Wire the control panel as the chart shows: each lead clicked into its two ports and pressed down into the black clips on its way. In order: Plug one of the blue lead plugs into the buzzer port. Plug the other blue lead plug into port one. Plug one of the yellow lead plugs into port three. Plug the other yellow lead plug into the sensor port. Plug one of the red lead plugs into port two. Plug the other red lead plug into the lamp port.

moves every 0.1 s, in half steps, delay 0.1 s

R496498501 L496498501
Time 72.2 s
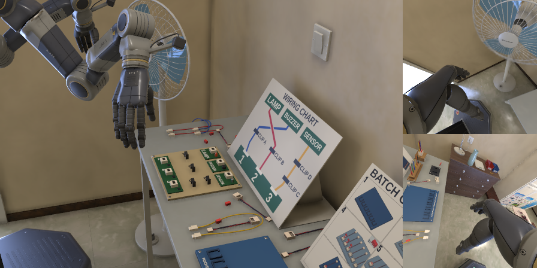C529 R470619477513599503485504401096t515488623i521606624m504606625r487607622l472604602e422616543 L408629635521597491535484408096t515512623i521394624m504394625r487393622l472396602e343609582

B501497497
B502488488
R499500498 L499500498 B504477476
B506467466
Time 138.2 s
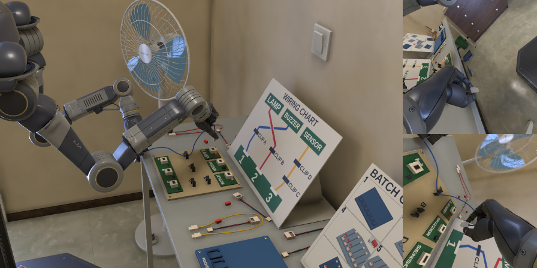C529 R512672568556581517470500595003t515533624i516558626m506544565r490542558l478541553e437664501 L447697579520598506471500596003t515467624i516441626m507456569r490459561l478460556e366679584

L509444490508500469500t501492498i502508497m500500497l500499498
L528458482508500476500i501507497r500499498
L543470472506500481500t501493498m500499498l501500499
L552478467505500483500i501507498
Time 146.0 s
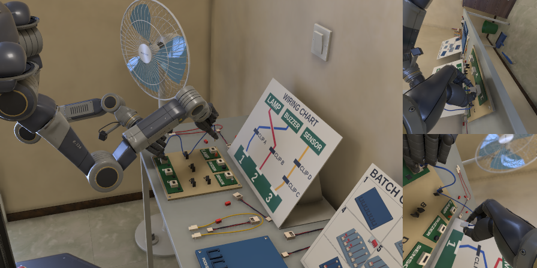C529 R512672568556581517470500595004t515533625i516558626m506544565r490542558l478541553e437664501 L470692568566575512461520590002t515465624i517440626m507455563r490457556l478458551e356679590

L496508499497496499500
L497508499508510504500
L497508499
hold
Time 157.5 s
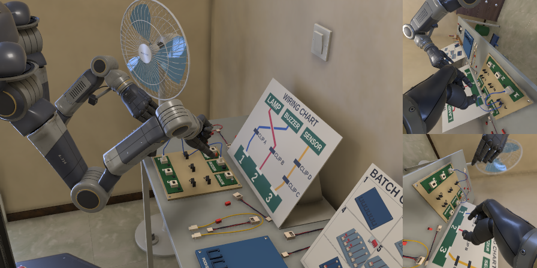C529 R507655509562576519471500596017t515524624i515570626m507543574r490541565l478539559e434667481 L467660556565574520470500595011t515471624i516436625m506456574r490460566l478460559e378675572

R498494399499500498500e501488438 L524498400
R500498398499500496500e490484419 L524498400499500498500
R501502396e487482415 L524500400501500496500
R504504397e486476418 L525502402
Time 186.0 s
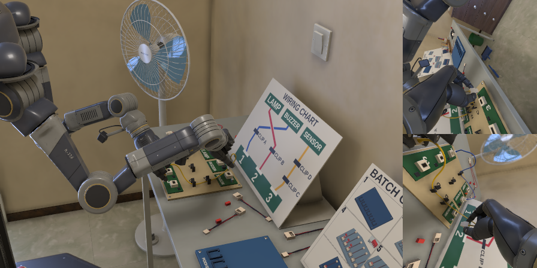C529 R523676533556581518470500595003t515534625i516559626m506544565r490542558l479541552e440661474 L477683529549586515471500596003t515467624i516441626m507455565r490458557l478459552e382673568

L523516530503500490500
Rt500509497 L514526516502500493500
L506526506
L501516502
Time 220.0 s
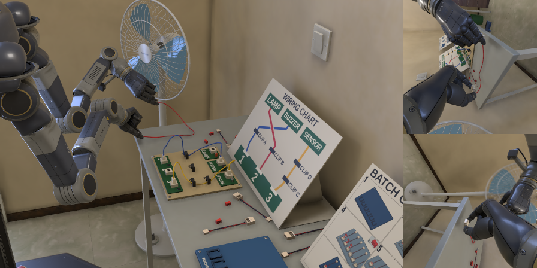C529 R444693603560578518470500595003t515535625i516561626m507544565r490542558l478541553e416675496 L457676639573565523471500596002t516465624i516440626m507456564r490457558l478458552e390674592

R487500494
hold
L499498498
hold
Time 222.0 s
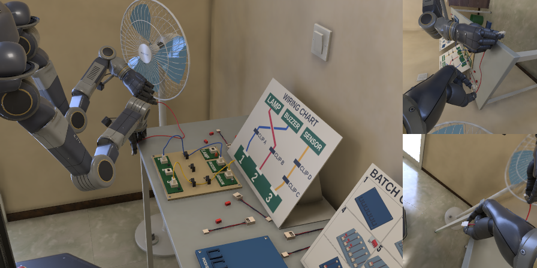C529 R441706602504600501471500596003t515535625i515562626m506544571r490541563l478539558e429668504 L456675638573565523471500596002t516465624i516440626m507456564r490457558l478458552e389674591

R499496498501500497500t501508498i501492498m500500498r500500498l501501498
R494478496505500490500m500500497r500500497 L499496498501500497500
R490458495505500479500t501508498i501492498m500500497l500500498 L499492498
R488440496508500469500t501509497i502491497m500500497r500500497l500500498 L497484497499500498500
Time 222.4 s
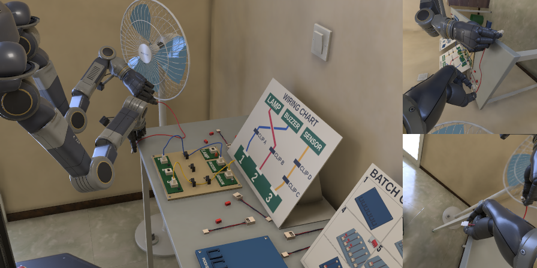C529 R441702601512599504471500596002t515535625i515561626m506544569r490541561l479540556e428669502 L456675638573564523471500596002t516465624i516440626m507456564r490457558l478458552e389674591

R490430495511500466500t501511497i502490497m500500497l500500498 L499476496
R501422491510500467500t501512496i502489496m500500497r500501497l500501498 L501464491
R514420486508500469500t501513496i501487496m500500497l500501498 L504454486
R532416476508500474500t502515495i502486495m500500497r500501498l500501498 L505452483e511494513
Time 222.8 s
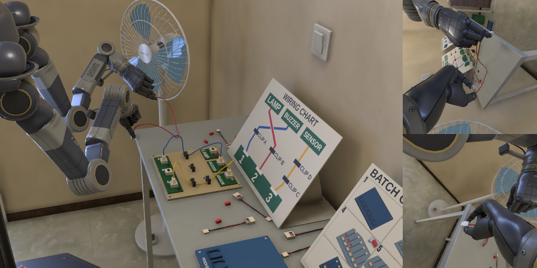C529 R442685600536593511471500596002t515536625i516561626m506544566r490541558l478541553e428670501 L456668637573564522471500596002t516465624i516440626m507456564r490457558l478458552e392672592

R546414469505500479500t502516495i503485495m500501498r500501498l500501498 L504454482501500502500e505496520
R551414465504500482500i503485495m500501498 L502452482e507496521
R551416465505500483500 L503448480498500501500e514492521
R553414464507500483500t502514495i501486495r499501499 L505450479498500501500e514490521
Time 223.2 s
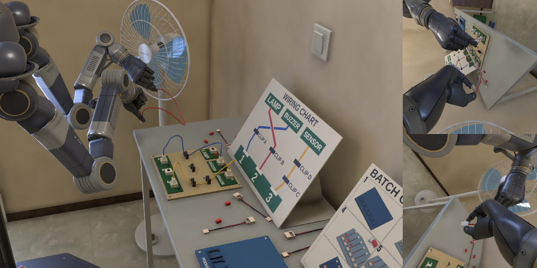C529 R454666593549586515471500596002t515536625i517561626m506545563r490542556l478542551e434666500 L458657633573565522470500596002t516465624i516440626m507456564r490457558l478458552e394671597

R553414464506500481500t502512496i501487496 L507452476e514490521
R554418462504500482500t501508497i500492497 L509456471501500502500e511492519
R557424457504500482500t501508498i501492498m500500501r500500501 L511460464e508494516
R562434448505500485500t501508498l501499501 L516464456498500501500e503496514
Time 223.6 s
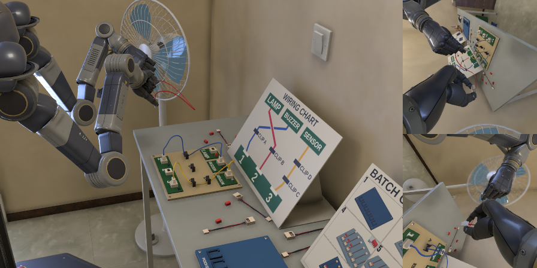C529 R467648585561577519471500596002t515536625i516561626m507545563r490543556l478542551e442661497 L460648627572566523470499596002t516465624i516440626m507456564r490457558l478458552e396670601

R568444440504500488500i501492498m500500502 L523468445e500498511
R572458432 L527478433e499500496
R572472428501500496500 L532488423500500500500i501510497m500500501l501501501
R575480425 L534496416i501509497
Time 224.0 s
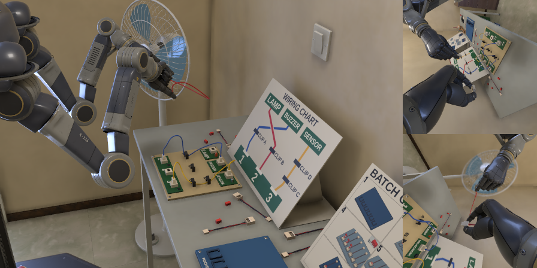C529 R482639571565573520470500596002t515536625i516561626m507545565r490543557l479541552e446658490 L466643613571567522470500595002t516465625i516440626m507456564r490457558l478459552e396670600

R575482423 L535500413
R573482423501502497500 L535504413500502500500
R573482425 L537506413
R571484430501500496500 L538510410498500501500t501490497i502510497m500500499r500500499l500499499
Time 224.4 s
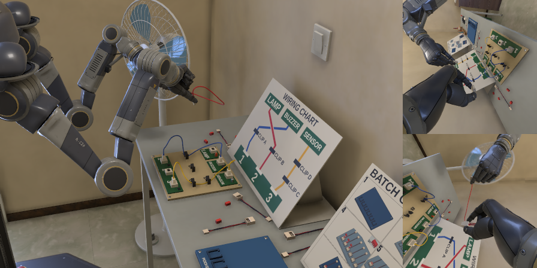C529 R499635554566572521471499596002t515536625i516561626m507545565r490543557l479541552e448655481 L475644594571567522471500596003t515466625i516440626m507456565r490457558l479459553e396670594

R567484438 L538518408t501488496i502512496
R553488458 L536532411500500500500t501487496i502513496m500499498r500500498
R538490482 L533546414501500502500t501486495i502515495l500500499
R521494505 L531560419499500503500t501485495i502516494r500499499
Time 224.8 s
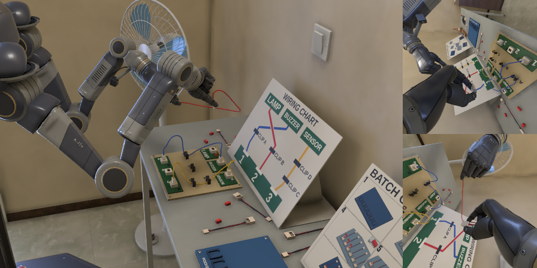C529 R512633545567571521471500596002t515536625i516561626m507545565r490543557l479541552e450651478 L483651574569569522470499595002t515465624i516440626m507455563r490458557l478458552e394671589

R508498523 L527568425
R501502532 L523576433498500501500
R496504535 L521580440499502503500
R492510539 L514582457499504503500
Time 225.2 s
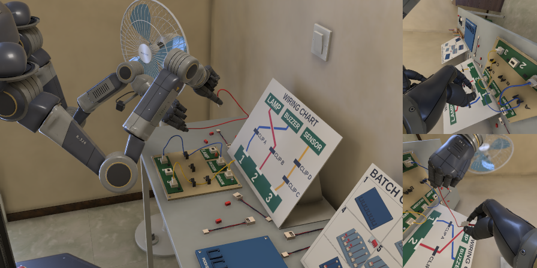C529 R513633551567571521471500596002t515536625i516561626m507545565r490543557l479541552e452650481 L489667559568570521470500596002t515465624i516441626m507455563r490457556l478459551e389674586

R490516544 L508582476497504503500
R489520540 L504576492498504505500
R487520534 L501566502
R488518527501500497500 L498554505499504503500t501487496i502513496m500500499
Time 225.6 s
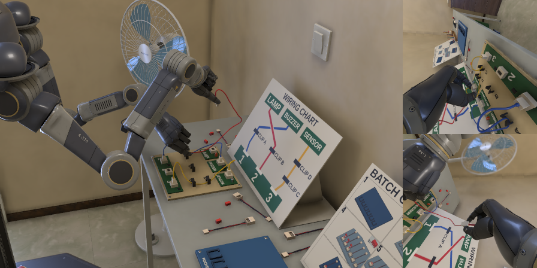C529 R511637559567571521471500596002t515536625i516561626m507545565r490543557l479541552e451652484 L491684555566572519473500596002t515465624i516441626m507455563r490457556l478459551e384675586

R491514522 L497544503t501491498i502509498
R493506511 L498522501t500493498i501508498m500501500
L498506501t501492498m500501502r500501501l501500501
R498498501
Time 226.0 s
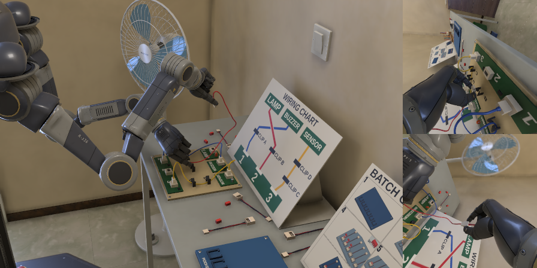C529 R510639562568570521471500596002t515536625i516561626m507545565r490543557l479541552e450654485 L491690556566573518474500597003t515466625i515440626m507456563r490457556l478459551e382676587

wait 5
R496498501
hold
L496498501
hold
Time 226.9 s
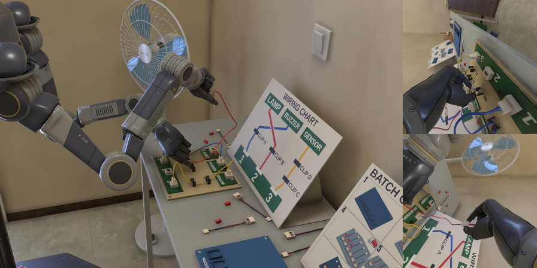C529 R510639562568570521471500596002t515536625i516561626m507545565r490543557l479541552e450653486 L491690556566573518474500597003t515466625i515440626m507456564r490458557l479459552e382676587

hold
L497508499498496507500
L499516498496494512500e511496490
L499518498497496510500
L497518499
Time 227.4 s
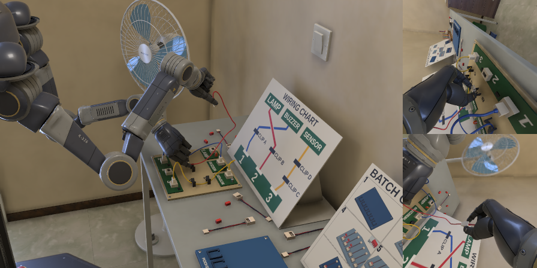C529 R510639562568570521471500596002t515536625i516561626m507545565r490543557l479541552e450653486 L491692555561577518472500596003t515466625i515440626m507456564r490458557l479459552e383676586

L498516501
L496514501
L495508504
L494502506
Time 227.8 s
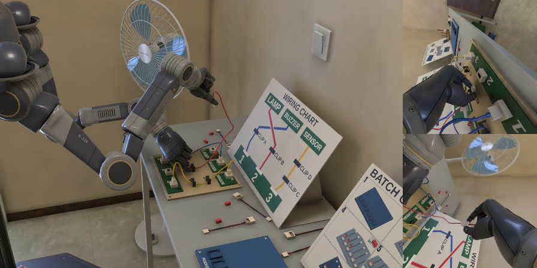C529 R510639562568570521471500596002t515536625i516561626m507545565r490543557l479541552e450653486 L490696556561578518471500596003t515466625i515440626m507456564r490458557l479459552e382676586

L494498506
hold
hold
hold
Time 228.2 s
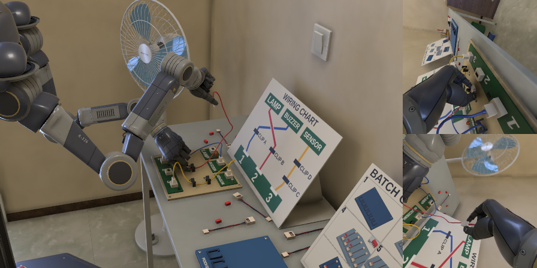C529 R510639562568570521471500596002t515536625i516561626m507545565r490543557l479541552e450653486 L490696556561577518471500596003t515466625i515440626m507456564r490458557l479459552e382676586

R494510513498500501500 L490494501498498507500
R491522522499500503500 L482488502496498512500
R490534527499500503500 L471482502497498510500
R492540524498500505500 L460480501498500507500
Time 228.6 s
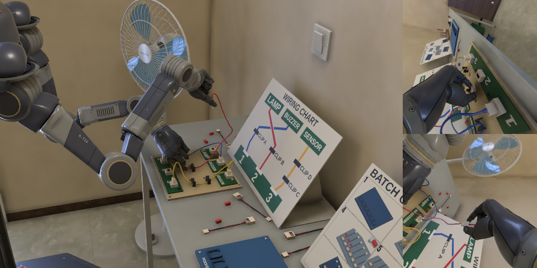C529 R509644566567571520471500596002t515536625i516561626m507545565r490543557l479541552e448655487 L486694557556581517470500595003t515466625i515440626m507456564r490458557l479459552e382676586

R494544519498500507500 L453482498501500502500
R496546514498500507500 L448486497501500496500
R497546510498500505500 L445490494501500496500
R498542507498500505500 L445494494501500497500
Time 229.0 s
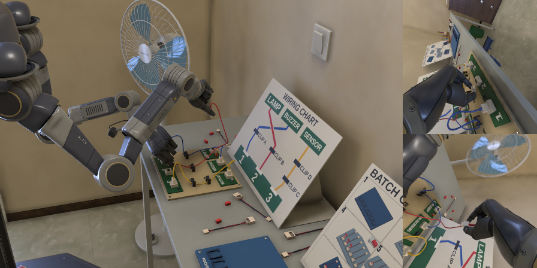C529 R509654569563575519471500596002t515536625i516561626m507545565r490543557l479541552e446658488 L475691556556581517471500596003t515466625i515440626m507456564r490458557l479459552e373678587

R498534505498500505500 L445498494501500497500
R497528503499500504500t500508498r500500501 L445500494501500497500
R498524501500500506500 L445502494
R500524500498500507500e502498495 L445502494
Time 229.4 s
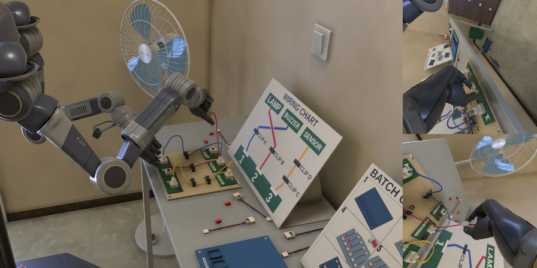C529 R509661570560578518471500596003t515536625i516561626m507545565r490542558l479541552e444659489 L463691555558580518471500596003t515466625i515440626m507456564r490458557l479459552e361679589

R500524500498500505500 L447502493501500497500
R500524500499500504500 L447504493
R498522501499500504500 L449504495
R500518500499500503500 L456502496
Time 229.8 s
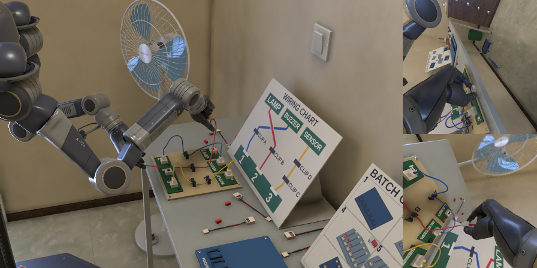C529 R509667570557581517471500596002t514536625i516561626m507545565r490543558l479541552e444660488 L452692553559579518470500596003t515466625i515440626m507456564r490458557l479459552e350678592

R500510500 L473500497
hold
R497500499
L500500500
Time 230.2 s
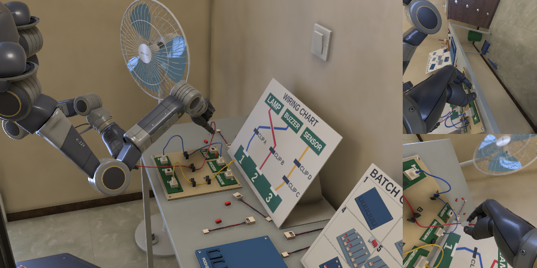C529 R509669570556581517471500596002t514536625i516561626m507545565r490543558l479541552e443660488 L449692553559579518471500596003t515466625i515440626m507456564r490458557l479459552e347677593

hold
hold
L515510505496500512500t501494498i501507498m500500501r500500501l500501501
L529520509492500526500t501495499i501506498m500500502r500501502l500501502
L531524510490500531500m500500503
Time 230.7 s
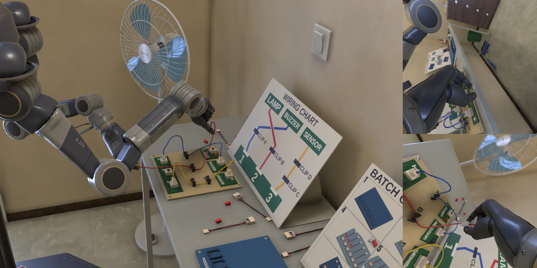C529 R509668570556581517471500596002t514536625i516561626m507545565r490543558l479541552e443660488 L451694554553583517470500596003t515466625i515440626m507456565r490458558l479459552e353679591

L524524508490500531500r500501502
L515522505490500531500l500500501
L507522502490500533500t500495499i501505499m500500501
L505524502490500533500i501504499m499500502r500500501l501500502
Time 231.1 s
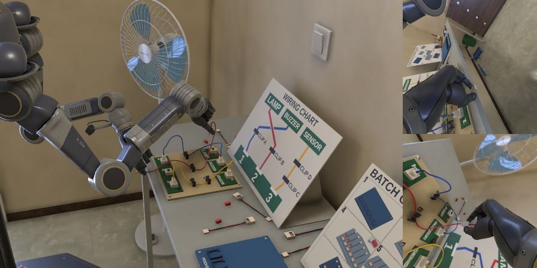C529 R509668570556581517471500596002t514536625i516561626m507545565r490543558l479541552e443660488 L455699555532594510471500596003t515467625i516441626m507456567r490459560l478460554e366679589

L505526502490500531500t500496499r500500502
L505524502491500529500i500504499m500500502l501501502
L505522502493500524500r500500502
L503512501496500514500m500501502
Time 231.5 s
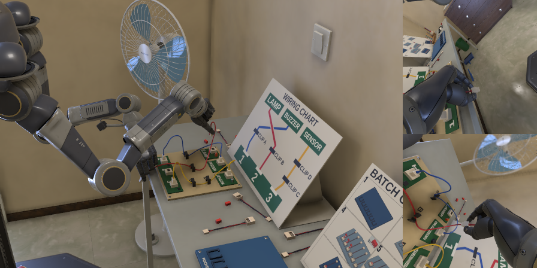C529 R509669570556581517471500596002t514536625i516561626m507545565r490543558l479541552e443660488 L456705555509600503471500596004t515467625i516440626m506456570r490459562l479460556e376678588

Ll500500501
hold
Lr500500501
hold
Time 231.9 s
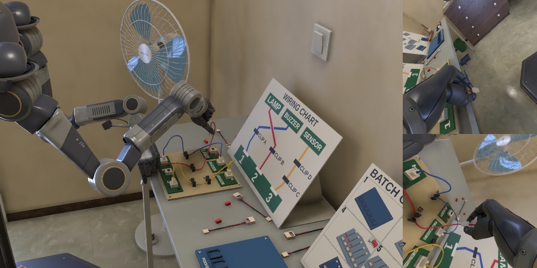C529 R509668570556581517471500596002t514536625i516561626m507545565r490543558l479541552e443660488 L456706555505600502471500596003t515467625i515440626m506457571r490459563l479461557e376678587

Lm500500501
hold
hold
L498500501
L498502501
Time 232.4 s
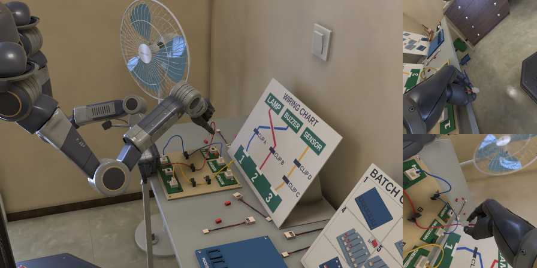C529 R509669570556581517471500596002t514536625i516561626m507545565r490543558l479541552e443660488 L456706555505600502471500596003t515467625i515440626m506457572r490459564l479460557e376678587

hold
hold
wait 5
Rt502508498
hold
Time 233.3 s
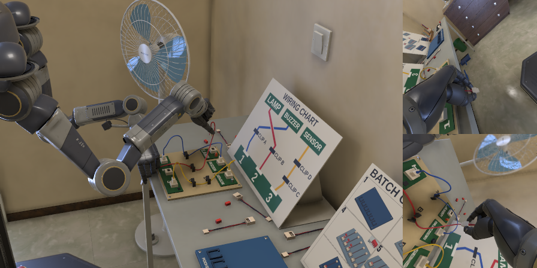C529 R509669570556581517471500596002t514536625i516561626m507545565r490543558l479541552e443660488 L456706555505600502471500596003t515467625i515440626m506457572r490459564l479460557e376678588

hold
hold
hold
hold
hold
